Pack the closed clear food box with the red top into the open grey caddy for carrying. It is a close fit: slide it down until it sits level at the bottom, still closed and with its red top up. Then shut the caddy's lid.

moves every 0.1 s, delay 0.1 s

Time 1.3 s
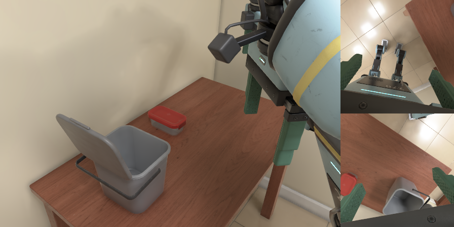C533 R553579423499600500511500401110e615546463 L532569334500600500490500599110e550550269

hold
R498504504500504500500e498504504
R494510510500509500500e494510511
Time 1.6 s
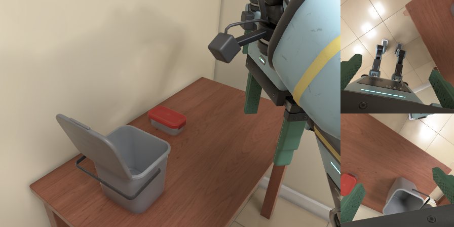C533 R553579424499600500508500400110e615547463 L532569334500600500490500599110e550550269

R490516517500519501500e496512512
R487522524501531501500e503507505
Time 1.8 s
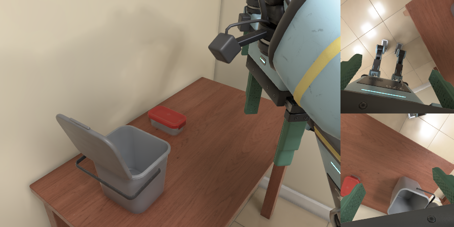C533 R550582427499600500496500400110e614550466 L532569334500600500490500599110e550550269

R485527528501539502500e508501499
R483530531501543502500e504504503
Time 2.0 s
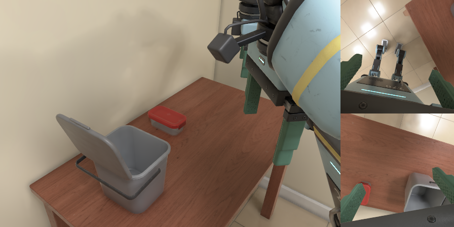C533 R547588433498600501468500405110e615550466 L532569334500600500490500599110e550551269

R482531533501546502500e499507507
R481533535500547502500e498505505
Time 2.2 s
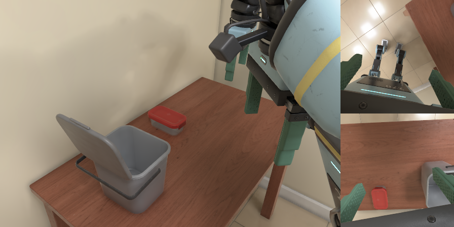C533 R543595440497600502438500422110e615552468 L532569334500600500490500599110e550550269

R481532534500546503500e496507506
R482531533501545503500e494504504
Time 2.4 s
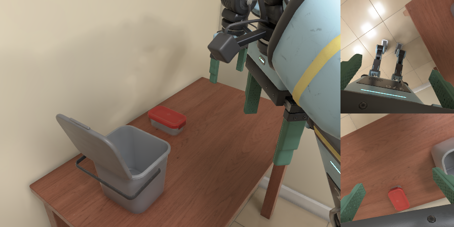C533 R539602448496600502415498447110e614553469 L532569335500600500490500599110e550550269

R482531533500546503500e493498499
R481531534500546504500e491493496
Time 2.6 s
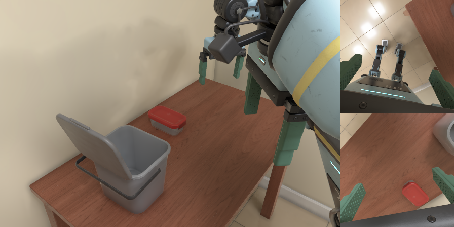C533 R535608454495600503402496479110e613553469 L532569334500600500490500599110e550551269

R481532535500546504500e487492496
R482531534499546504500
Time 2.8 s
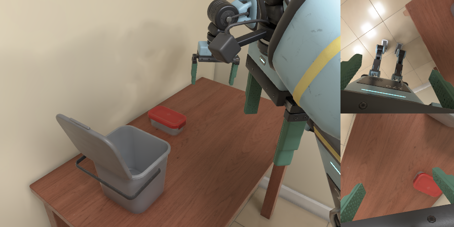C533 R531615462494600504401494512110e610551468 L532569334500600500490500599110e550550269

R481532534499546504500
R481532534499546505500
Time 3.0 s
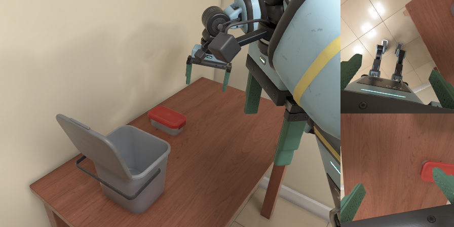C533 R527622469493600505411492546110e605550468 L532569334500600500490500599110e550550269

R481531534499546505500
R481531534499546505500
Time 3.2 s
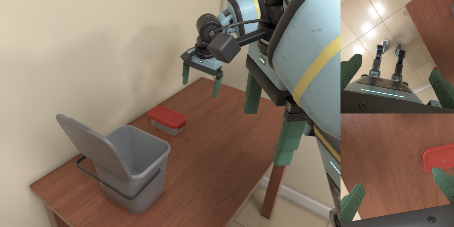C533 R522629476492600506432490573110e600551468 L532569334500600500490500599110e550550269

R481531534498546505500e470503501
R481532534498546506500
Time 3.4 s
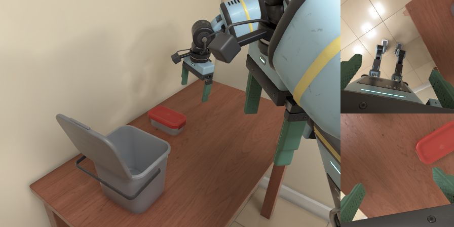C533 R518636483491599507461490592110e593552469 L532569334500600500490500599110e550550269

R481531534498545506500
R481531534497544506500
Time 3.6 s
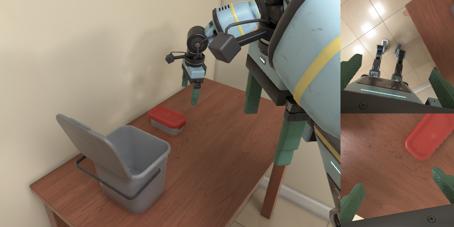C533 R514642491490599508494491599110e587554470 L532569334500600500490500599110e550550269

R481531534498541506500
R481531533498536505500
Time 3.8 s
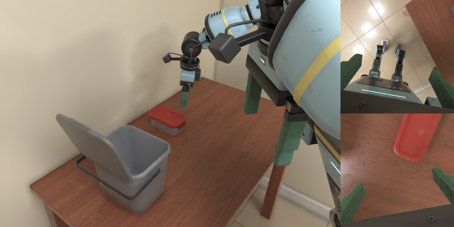C533 R510649498489599509525494597110e581558471 L532569334500600500490500599110e550550269

R481529531498530505500
R483526528499524505500
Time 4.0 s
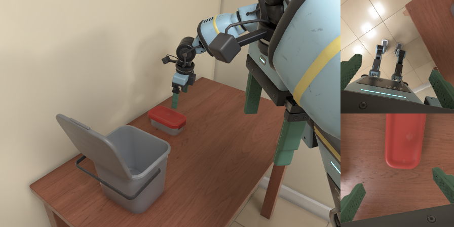C533 R506655504488599509547497588110e575564473 L532569334500600500490500599110e550550269

R486521523500517504500
R490515517500511502500
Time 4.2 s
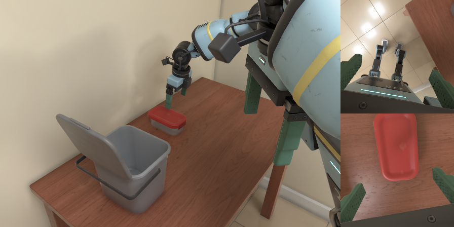C533 R503660510487599510559499581110e571570474 L532569334500600500490500599110e550550269

R494508509500506501500
R497503504500502501500
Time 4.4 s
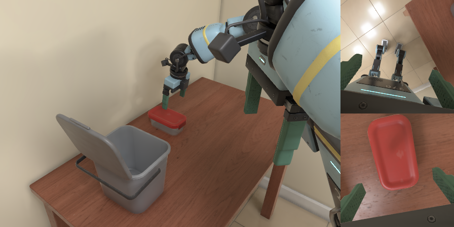C533 R502663512487599511563500578110e569572474 L532569334500600500490500599110e550550269

R499500501
hold
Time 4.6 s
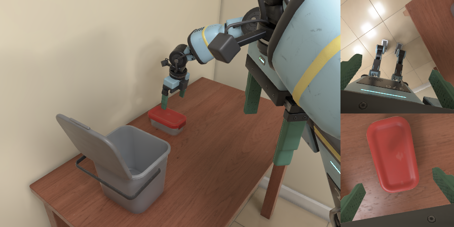C533 R502663512487599511563500578110e569572475 L532569334500600500490500599110e550550269

hold
R498506500
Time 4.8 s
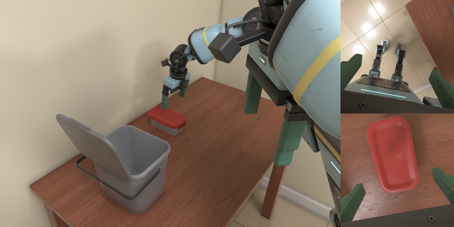C533 R502663512486599511563500578110e569572475 L532569334500600500490500599110e550550269

R497517501
R496528502
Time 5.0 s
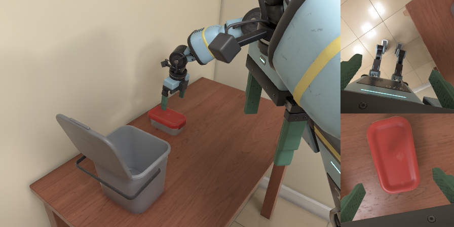C533 R501666512487598511563500578110e568574475 L532569334500600500490500599110e550550269

R494537502
R494539503
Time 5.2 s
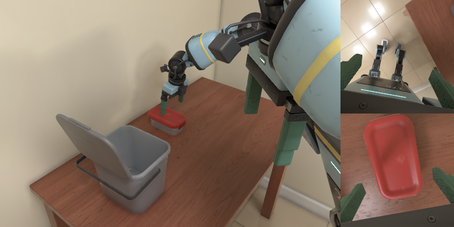C533 R500673513487599511563500578110e565580475 L532569334500600500490500599110e550550269

R495536504
R496530503
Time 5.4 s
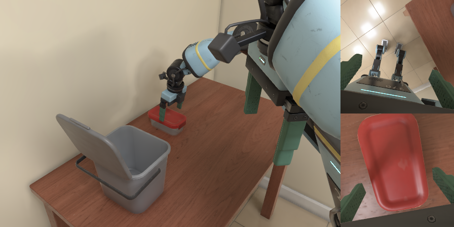C533 R499682514487599511563500578110e562586476 L532569334500600500490500599110e550550269

R497524502
R498516502
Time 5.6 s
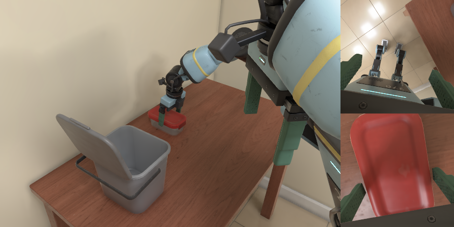C533 R498687514487599511563500578110e560590475 L532569334500600500490500599110e550550269

hold
hold
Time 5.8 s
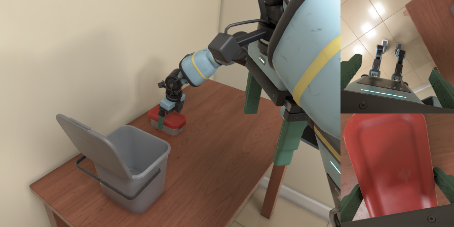C533 R498689514487599511563500578110e559591475 L532569334500600500490500599110e550550269

R500500500501500500470
hold
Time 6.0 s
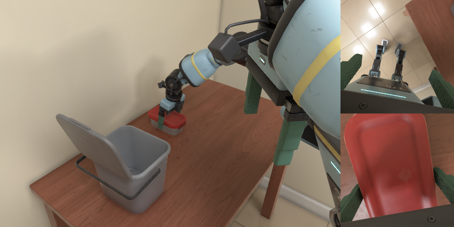C533 R498689514486598511563500578103e559591475 L532569334500600500490500599110e550550269

hold
hold
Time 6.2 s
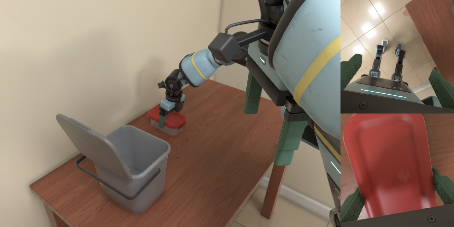C533 R498689514486598511563500578097e559591475 L532569334500600500490500599110e550550269

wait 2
R500490499
R499479496
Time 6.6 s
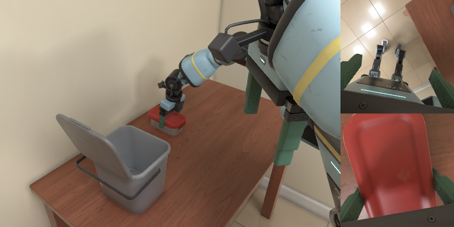C533 R498689514487598511563500578097e560590475 L532569334500600500490500599110e550550269

R495468488
R493463480
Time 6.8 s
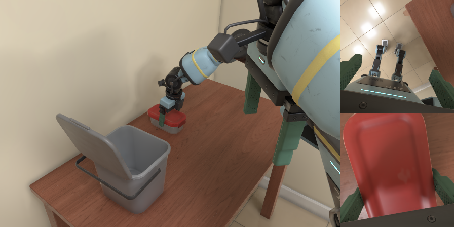C533 R497683513487598511563500578097e561585475 L532569335500600500490500599110e550550269

R491460474500499500500
R490459470
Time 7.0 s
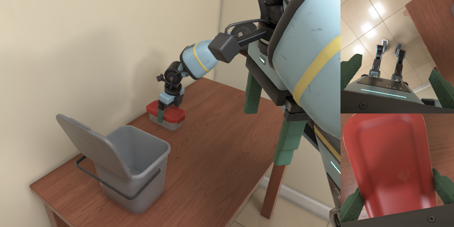C533 R496675508486598512563500578097e562577473 L532569334500600500490500599110e550550269

R489458468
R489458468499500500500
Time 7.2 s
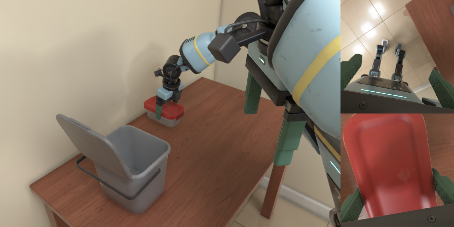C533 R494666502486598512562499578097e562570470 L532569335500600500490500599110e550550269

R489459467
R489460466
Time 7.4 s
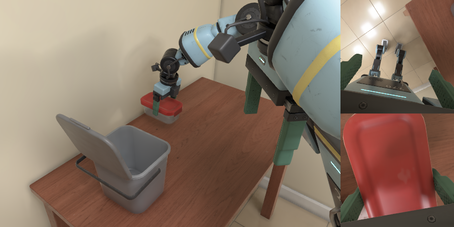C533 R492657495486598511562500578097e563563466 L532569334500600500490500599110e550550269

R488464463500499500500
R486468460e500481485
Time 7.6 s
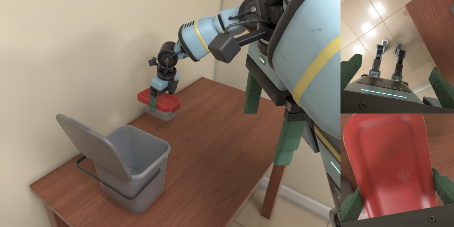C533 R489648487486598511562500579097e563557462 L532569334500600500490500599110e550550269

R485473457e501491493
R485477454499499500500e500498498
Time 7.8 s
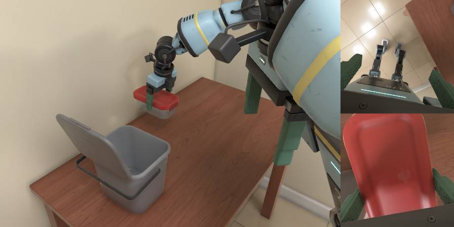C533 R487642478486598511561500579097e563555460 L532569334500600500490500599110e550550269

R485482453e497502499
R484486451499499500500e492503497
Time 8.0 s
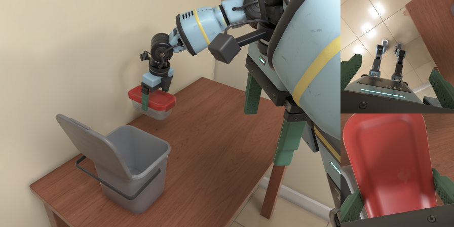C533 R484637468486598511561500579097e562555460 L532569334500600500490500599110e550551269

R483490451500499500500e486503493
R483495450500499500500e483506492
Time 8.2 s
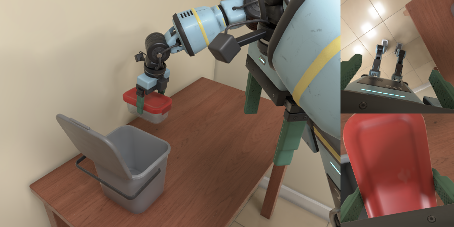C533 R480634457486599510560500580097e559556458 L532569334500600500490500599110e550550269

R484500450e480510493
R484502450499499500500e478513493
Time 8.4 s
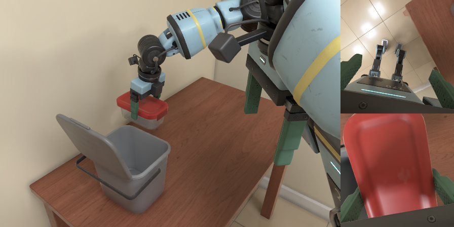C533 R477634447486599511560500580097e555558456 L532569334500600500490500599110e550550269

R485503454e479513491
R487505459500499501500e480513490
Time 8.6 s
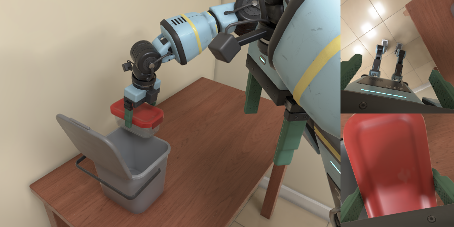C533 R474634436487599510559500580097e550560454 L532569334500600500490500599110e550550269

R490504468500499501500e484511492
R493502478e488509495
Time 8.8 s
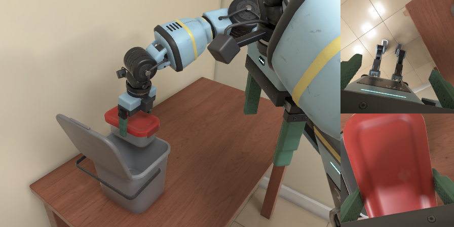C533 R471635428486598511559500581097e547563452 L532569334500600500490500599110e550551269

R497501489e493506498
hold
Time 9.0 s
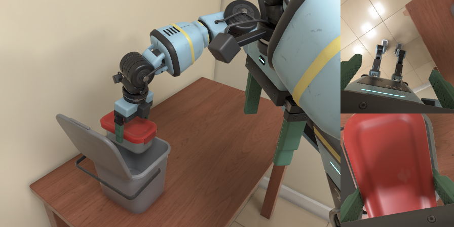C533 R470636424486598510559500581097e545564452 L532569334500600500490500599110e550550269

R500500500
hold
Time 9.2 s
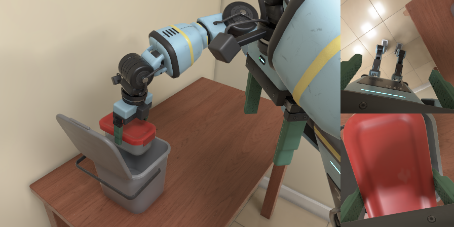C533 R470636423486598510559500581097e545564452 L532569334500600500490500599110e550550269

R500501500
R500509500500499500500
R501520499
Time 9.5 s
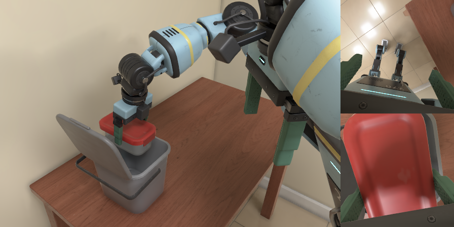C533 R470636423486598510559500581097e545565452 L532569334500600500490500599110e550550269

R501532499
R501540500
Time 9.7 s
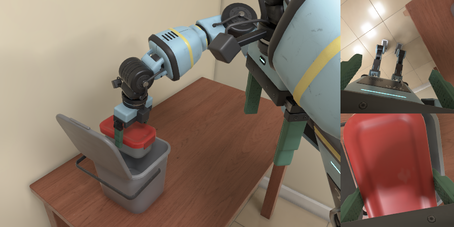C533 R470642423486598510558500581097e543567452 L532569334500600500490500599110e550550269

R501547500
R501550500500499500500
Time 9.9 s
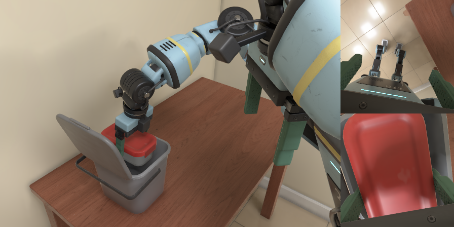C533 R470651423486598510558500581097e541570451 L532569334500600500490500599110e550550269

R501550500e488526501
R500549500e489531503
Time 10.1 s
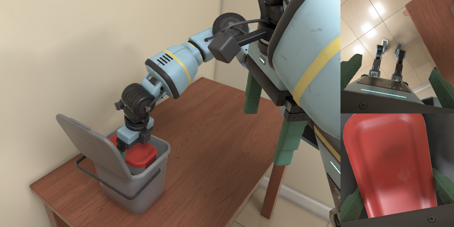C533 R470662423486599510557500582097e538576451 L532569334500600500490500599110e550550269

R500544500e490528501
R500538500
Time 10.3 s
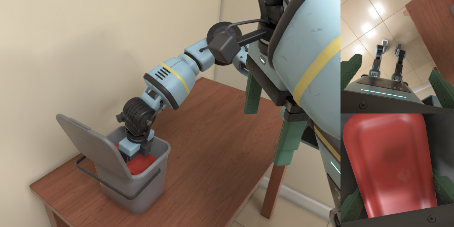C533 R470673423486599510557500582097e535582451 L532569334500600500490500599110e550550269

R500528500
R501523500
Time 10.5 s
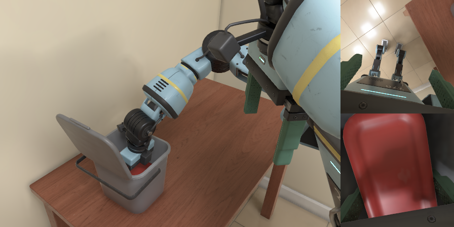C533 R470681423486599510558500582097e534585450 L532569335500600500490500599110e550550269

R500518500
R501516500500500500513
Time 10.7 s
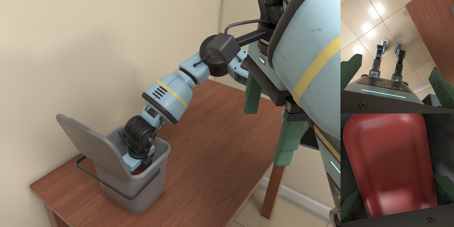C533 R470685423486599510558500582097e533588449 L532569334500600500490500599110e550550269

R501509500
hold
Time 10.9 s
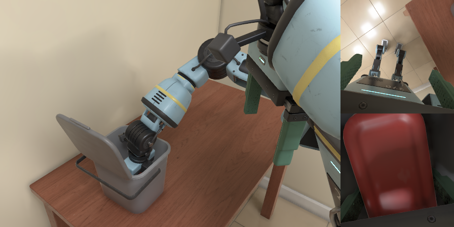C533 R470688423486599510558500582110e532589449 L532569334500600500490500599110e550550269

hold
hold
hold
